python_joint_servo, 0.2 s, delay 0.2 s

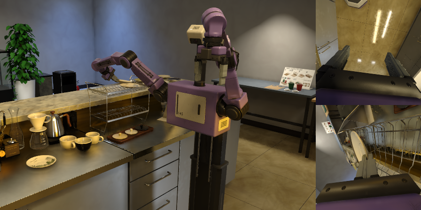R joints 152 37 -87 71 0 -91 37, -11 -770 366, -79 1 -61, 61 0 -79, 3. L joints 158 -5 -30 50 76 -148 40, 483 329 581, 0 0 -100, 0 100 0, 94. Torso joints 839. Base. Camera 1440 919 773, -73 -64 -26, -67 75 3
right.servo_j([2.645, 0.638, -1.520, 1.231, 0.006, -1.581, 0.641])
right.gripper.move(0.003)
left.servo_j([2.764, -0.090, -0.518, 0.868, 1.331, -2.584, 0.699])
left.gripper.move(0.094)
torso.move(0.839)
base.move(0.000, 0.000, 0.000)

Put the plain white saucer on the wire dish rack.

right.servo_j([2.619, 0.657, -1.497, 1.250, -0.002, -1.544, 0.656])
right.gripper.move(0.000)
left.servo_j([2.764, -0.090, -0.519, 0.868, 1.331, -2.583, 0.697])
